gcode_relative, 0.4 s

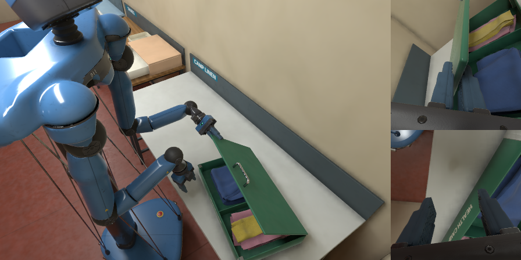R 328 -44 138, 20 7 -98, 55 81 17, 60. L 476 133 242, 61 -75 -27, -61 -21 -77, 13. Base. Camera 397 -679 1111, -3 71 -70, 100 0 -4

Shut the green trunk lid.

T2 G91 G1 X-3.9 Y-1.2 Z-3.5 A0.5 B-1.0 C0.0 S12.3
